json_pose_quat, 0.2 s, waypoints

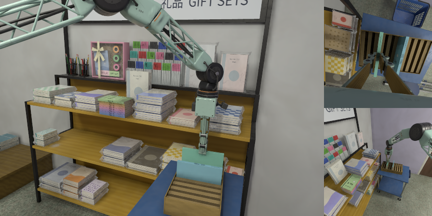R 1025 74 162, 0 0 -100, -57 -82 0, 12. Base. Camera 542 -752 590, 31 91 -26, 95 -31 4
{"arm": {"position": [1.025, 0.074, 0.162], "rotation": [0.001, 0.954, -0.300, 0.001], "gripper": 0.012}, "base": [0.000, 0.000, 0.000]}

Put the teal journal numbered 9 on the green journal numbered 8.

{"arm": {"position": [1.025, 0.074, 0.211], "gripper": 0.000}}
